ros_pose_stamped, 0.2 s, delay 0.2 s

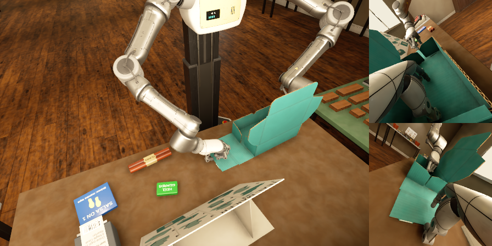R 580 -241 812, 6 24 -97, 21 95 25, 27, tips 14 19 123, 17 78 123, 7 47 80, -11 43 71. L 541 69 818, 1 -1 -100, -19 98 -1, 55, tips 10 -1 134, 16 -97 136, 7 -47 79, -11 -43 70. Base. Camera 1080 -537 1595, -68 21 -70, 37 93 -8
right_pose: {position: {x: 0.5804, y: -0.2410, z: 0.8121}, orientation: {x: 0.107, y: 0.986, z: 0.125, w: 0.014}}
right_gripper: {position: 0.0270}
right_thumb: {thumb_x: 0.0144, thumb_y: 0.0191, thumb_z: 0.1233}
right_index: {index_x: 0.0169, index_y: 0.0779, index_z: 0.1235}
right_middle: {middle_x: 0.0067, middle_y: 0.0468, middle_z: 0.0798}
right_ring: {ring_x: -0.0108, ring_y: 0.0434, ring_z: 0.0711}
left_pose: {position: {x: 0.5408, y: 0.0692, z: 0.8179}, orientation: {x: -0.096, y: 0.995, z: -0.006, w: 0.003}}
left_gripper: {position: 0.0549}
left_thumb: {thumb_x: 0.0105, thumb_y: -0.0012, thumb_z: 0.1341}
left_index: {index_x: 0.0163, index_y: -0.0975, index_z: 0.1362}
left_middle: {middle_x: 0.0069, middle_y: -0.0472, middle_z: 0.0794}
left_ring: {ring_x: -0.0110, ring_y: -0.0432, ring_z: 0.0705}
base: {forward: 0.0000, left: 0.0000, turn_left: 0.000}

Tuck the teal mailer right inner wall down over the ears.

right_pose: {position: {x: 0.5806, y: -0.2349, z: 0.8270}, orientation: {x: 0.108, y: 0.986, z: 0.130, w: 0.013}}
right_gripper: {position: 0.0116}
right_thumb: {thumb_x: 0.0169, thumb_y: 0.0335, thumb_z: 0.1211}
right_index: {index_x: 0.0166, index_y: 0.0779, index_z: 0.1234}
right_middle: {middle_x: 0.0067, middle_y: 0.0473, middle_z: 0.0793}
right_ring: {ring_x: -0.0108, ring_y: 0.0435, ring_z: 0.0710}
left_pose: {position: {x: 0.5401, y: 0.0718, z: 0.8032}, orientation: {x: -0.093, y: 0.996, z: -0.009, w: 0.002}}
left_gripper: {position: 0.0286}
left_thumb: {thumb_x: 0.0114, thumb_y: -0.0249, thumb_z: 0.1331}
left_index: {index_x: 0.0172, index_y: -0.0768, index_z: 0.1354}
left_middle: {middle_x: 0.0069, middle_y: -0.0472, middle_z: 0.0734}
left_ring: {ring_x: -0.0110, ring_y: -0.0433, ring_z: 0.0652}
base: {forward: -0.0001, left: -0.0001, turn_left: 0.000}
